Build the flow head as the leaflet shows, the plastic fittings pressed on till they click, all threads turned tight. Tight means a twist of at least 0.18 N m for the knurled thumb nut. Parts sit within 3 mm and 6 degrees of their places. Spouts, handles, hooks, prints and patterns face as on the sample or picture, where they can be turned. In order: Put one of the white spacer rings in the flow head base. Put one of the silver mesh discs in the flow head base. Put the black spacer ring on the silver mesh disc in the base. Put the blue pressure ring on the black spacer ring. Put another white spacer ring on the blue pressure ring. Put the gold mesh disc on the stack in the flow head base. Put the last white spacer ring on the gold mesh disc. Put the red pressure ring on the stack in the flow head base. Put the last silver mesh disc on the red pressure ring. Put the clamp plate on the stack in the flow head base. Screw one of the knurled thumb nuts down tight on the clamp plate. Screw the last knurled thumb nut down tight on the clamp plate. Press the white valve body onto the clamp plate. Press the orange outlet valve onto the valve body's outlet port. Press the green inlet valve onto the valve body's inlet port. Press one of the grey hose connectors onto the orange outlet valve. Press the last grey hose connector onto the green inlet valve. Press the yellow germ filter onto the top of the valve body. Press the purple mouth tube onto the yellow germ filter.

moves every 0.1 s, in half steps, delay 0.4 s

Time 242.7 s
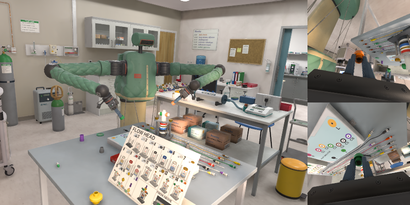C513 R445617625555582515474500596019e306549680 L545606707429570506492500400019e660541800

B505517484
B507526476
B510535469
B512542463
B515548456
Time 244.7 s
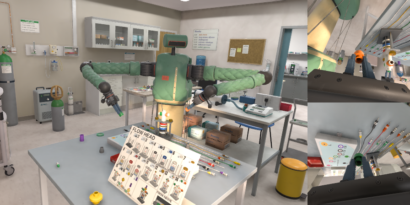C513 R441617644555582485527500596019e349549761 L569606663442570541442500419019e715541686

hold
hold
hold
hold
hold
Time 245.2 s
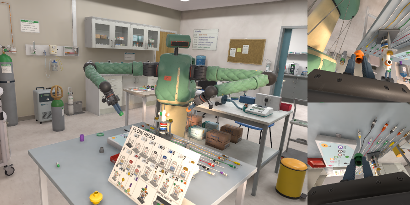C513 R441617645555582483530500595019e353549766 L570606660444571543439500421019e717541678

hold
hold
R517498505497500493500 L491502492503496507500
R537498507495500483500 L481506480509492516500
R561496511491500472500 L469512468515488529500
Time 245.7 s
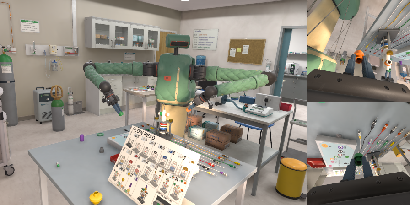C513 R441617645555582483530500595019e353549765 L570606659444571543439500421019e717541678

R581496515488500463500 L457516456519484538500
R590496517485502459500 L456516451523480543500
R590494517486502457500 L458514452523478543500e476550473
R574494516488500463500e504532487 L466512461518482536500e480542476
R549494511492500476500e506520481 L480504478510488524500
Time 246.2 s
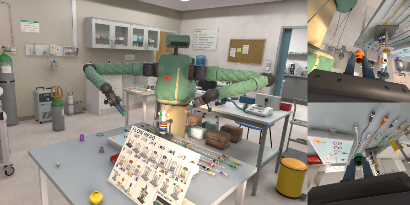C513 R449617646564574480530500595019e353551766 L566608655434561545443498418019e716544676

R531496508495500485500e503516486 L490500490505492515500
R525496509496500487500e504518487 L493498493506494513500e492538497
R525496507496500487500 L491500494506494511500e494550501
R526496505494500487500 L491500492506494511500e493560505
R526498505494500487500 L492500490506494513500e491566506
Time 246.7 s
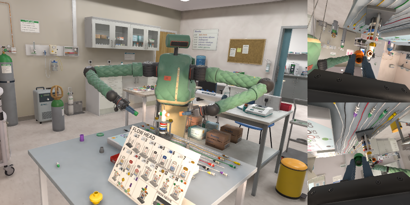C513 R469616649583548473531500595019e354559766 L556612644413528541457497410019e713556672

R525496507496500487500 L492500490508494514500e492570511
R527496507497500485500e505520485 L489500492508494512500e490570510
R543492510491500474500e510538481 L478504486506494513500e479576502
R559492513487500461500e516566481 L465510479506494513500e467582492
R567494510487502459500e522586478 L459510482506494511500e463580489
